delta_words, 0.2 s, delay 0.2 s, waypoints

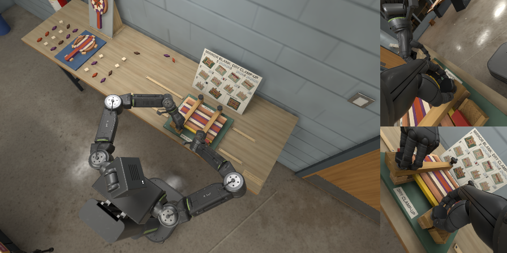R 44 1247 453, 0 100 0, 24 0 97, 27, tips 13 19 104, 20 60 105, 4 59 105, -8 36 47, -18 35 43. L -80 1248 540, 0 100 0, -65 0 76, 27, tips 13 -20 104, 21 -60 105, 4 -58 105, -8 -36 47, -18 -35 42. Base. Camera 1355, 0 92 39, 100 0 0

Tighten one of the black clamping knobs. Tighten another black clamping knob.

R left 1 cw 13 close 15t512533486i498482494m500486495r500499501l500499501 L up 1 tipaway 0 close 15t494471488i497516495m501512495r500501500l501501501 B500500500
